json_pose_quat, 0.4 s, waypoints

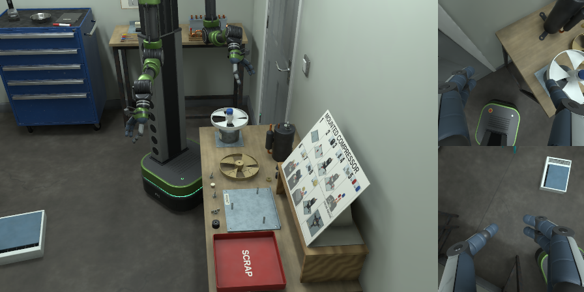R 359 -621 943, -13 -48 -87, -97 26 0, 42, tips 0 -30 145, 12 28 147, -12 28 147. L 518 15 1070, 52 8 -85, 16 -99 0, 120, tips 0 69 146, 12 -68 147, -12 -68 147. Base. Camera 1685 -1520 2017, -53 61 -59, 75 66 1
{"right": {"position": [0.359, -0.621, 0.943], "rotation": [0.205, 0.589, -0.765, 0.158], "gripper": 0.042, "thumb": [0.000, -0.030, 0.145], "index": [0.012, 0.028, 0.147], "middle": [-0.012, 0.028, 0.147]}, "left": {"position": [0.518, 0.015, 1.070], "rotation": [0.021, -0.958, -0.078, -0.274], "gripper": 0.120, "thumb": [0.000, 0.069, 0.146], "index": [0.012, -0.068, 0.147], "middle": [-0.012, -0.068, 0.147]}, "base": [0.000, 0.000, 0.000]}

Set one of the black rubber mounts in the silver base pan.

{"right": {"position": [0.360, -0.623, 0.942], "rotation": [0.205, 0.590, -0.765, 0.157], "thumb": [0.000, -0.031, 0.145], "index": [0.012, 0.029, 0.147], "middle": [-0.012, 0.029, 0.147]}, "left": {"position": [0.519, 0.014, 1.070], "rotation": [0.023, -0.958, -0.077, -0.274]}, "base": [0.012, -0.094, 0.129]}
